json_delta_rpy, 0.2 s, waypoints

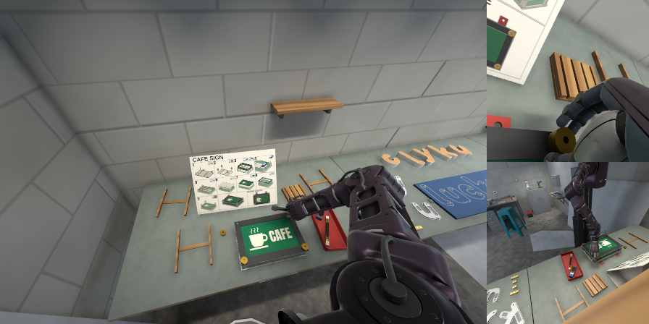R 407 -433 897, 0 0 -100, 65 -76 0, 27, tips 13 20 105, 20 59 105, 5 59 105, -8 33 53, -18 34 46. Base. Head -28 42. Camera 125 -42 1606, 66 -34 -67, -47 -89 0

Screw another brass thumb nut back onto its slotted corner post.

{"arm": {"position": {"x": 0.2, "y": -1.1, "z": 0.3}, "rotation": {"roll": 0.1, "pitch": 0.0, "yaw": 26.5}, "grip": 0.21, "thumb": {"thumb_x": -1.0, "thumb_y": 5.0, "thumb_z": 0.0}, "index": {"index_x": 0.2, "index_y": -4.9, "index_z": 0.0}, "middle": {"middle_x": 0.5, "middle_y": -5.4, "middle_z": -0.5}, "ring": {"ring_x": 0.1, "ring_y": 0.9, "ring_z": 2.4}, "little": {"little_x": 0.4, "little_y": -1.2, "little_z": 3.3}}}
